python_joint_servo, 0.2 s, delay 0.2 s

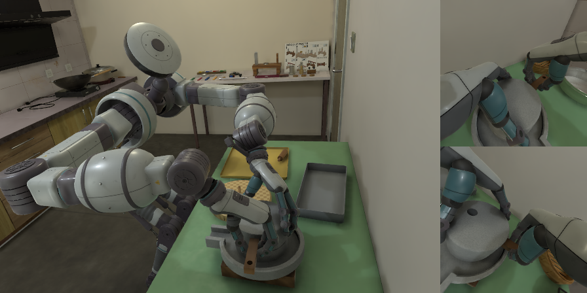R joints -9 91 52 99 88 -57 3, 701 -620 145, 4 -3 -100, 99 12 4, 18, tips 19 37 153, 29 76 154, 6 75 155. L joints 126 -10 -89 74 64 -48 84, 700 -520 142, -21 -53 -82, -93 37 -1, 119, tips 22 31 142, 30 -138 149, 5 -136 152. Torso joints 277. Camera 841 -1158 678, -31 85 -42, 95 29 -10
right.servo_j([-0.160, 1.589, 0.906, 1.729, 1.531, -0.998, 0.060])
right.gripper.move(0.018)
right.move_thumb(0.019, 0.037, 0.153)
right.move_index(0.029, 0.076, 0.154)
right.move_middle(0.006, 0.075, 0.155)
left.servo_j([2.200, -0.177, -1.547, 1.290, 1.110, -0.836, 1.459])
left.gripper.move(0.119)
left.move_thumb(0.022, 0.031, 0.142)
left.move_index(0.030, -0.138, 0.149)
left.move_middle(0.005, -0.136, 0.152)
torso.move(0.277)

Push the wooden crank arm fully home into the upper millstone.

right.servo_j([-0.158, 1.590, 0.904, 1.732, 1.529, -0.997, 0.064])
right.gripper.move(0.003)
right.move_thumb(0.025, 0.062, 0.145)
right.move_index(0.029, 0.059, 0.149)
right.move_middle(0.006, 0.067, 0.152)
left.servo_j([2.199, -0.176, -1.546, 1.290, 1.113, -0.836, 1.455])
left.move_thumb(0.024, 0.026, 0.144)
left.move_index(0.029, -0.125, 0.153)
left.move_middle(0.005, -0.130, 0.153)
